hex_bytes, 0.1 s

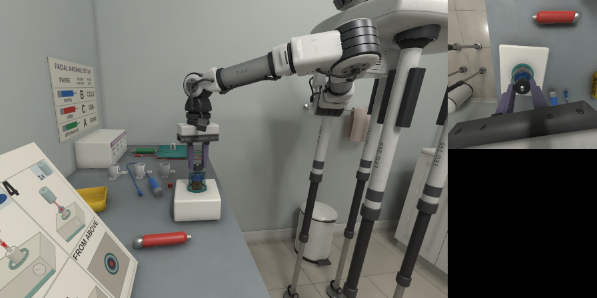R -66 219 614, 1 100 1, -90 1 -43, 30. Base. Camera 367, 1 26 96, 100 -5 0

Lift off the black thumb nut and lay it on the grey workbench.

80080079A800800800FFF800800800
